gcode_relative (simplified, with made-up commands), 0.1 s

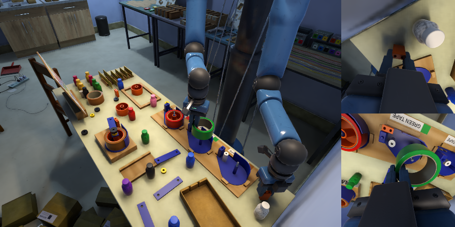R 384 130 118, 0 0 -100, -50 87 0, 11. L 354 478 30, 0 0 -100, 82 -58 0, 27. Base. Camera 829 532 694, -47 -59 -66, -78 62 0

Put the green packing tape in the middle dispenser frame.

T1 G91 G1 X0.0 Y-0.1 Z-9.1 A0.0 B0.0 C0.0 S0.0
T2 G91 G1 X0.0 Y0.0 Z0.0 A0.0 B0.0 C0.0 S0.7
